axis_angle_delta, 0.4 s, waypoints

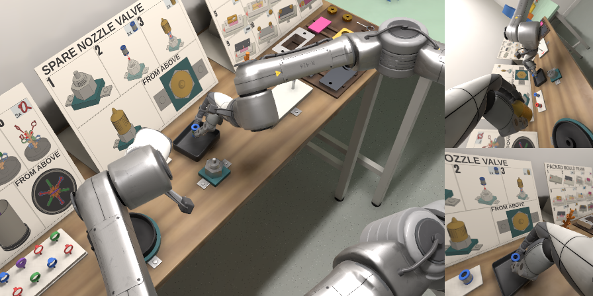R 666 267 908, 24 48 -84, 89 -45 0, 5, tips 16 35 134, 17 65 136, 7 48 69, -11 46 60. L 503 473 1067, 37 21 -91, -67 74 -10, 28, tips 15 -28 134, 26 -72 135, 7 -73 135, -11 -47 60. Camera -91 665 1887, 53 -33 -78, -53 -85 0

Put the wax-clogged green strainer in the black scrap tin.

right position: 0.0 -0.1 -2.9; rotation: 0.55 -0.35 -0.76 0.7; gripper: 0.0; thumb: 0.1 1.1 -0.3; index: 0.2 -1.1 -0.3; middle: 0.0 -0.1 0.0; ring: 0.0 0.0 0.0
left position: 0.0 0.0 0.1; gripper: 1.3; thumb: -0.1 -4.2 -1.8; index: -0.3 2.0 -0.7; middle: -0.1 2.2 -1.0; ring: 0.0 0.0 0.0
